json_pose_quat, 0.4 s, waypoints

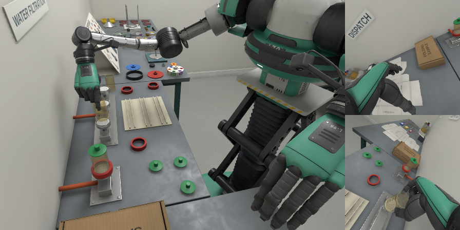R 556 -324 162, -7 -3 -100, 37 93 -6, 26, tips 15 19 124, 15 74 126, 7 45 62, -10 42 56, -22 42 51. L 440 270 287, 1 0 -100, -100 0 -1, 96, tips 15 12 123, 21 -106 124, 4 -106 125, -13 -107 122, -28 -104 102. Camera 714 330 585, -48 -64 -60, -82 57 3
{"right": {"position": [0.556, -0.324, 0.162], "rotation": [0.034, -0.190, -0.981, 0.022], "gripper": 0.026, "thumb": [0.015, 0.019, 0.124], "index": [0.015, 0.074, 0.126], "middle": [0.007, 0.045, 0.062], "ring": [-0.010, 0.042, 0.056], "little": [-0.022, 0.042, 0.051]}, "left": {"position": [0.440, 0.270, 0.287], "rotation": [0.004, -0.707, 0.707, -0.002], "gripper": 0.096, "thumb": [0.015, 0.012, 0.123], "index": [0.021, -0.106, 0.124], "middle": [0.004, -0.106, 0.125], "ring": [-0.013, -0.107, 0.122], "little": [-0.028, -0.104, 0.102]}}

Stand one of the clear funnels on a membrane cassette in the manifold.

{"right": {"position": [0.561, -0.321, 0.150], "rotation": [0.044, -0.190, -0.980, 0.030], "gripper": 0.011, "thumb": [0.016, 0.028, 0.123], "index": [0.016, 0.066, 0.124], "middle": [0.007, 0.045, 0.063]}}
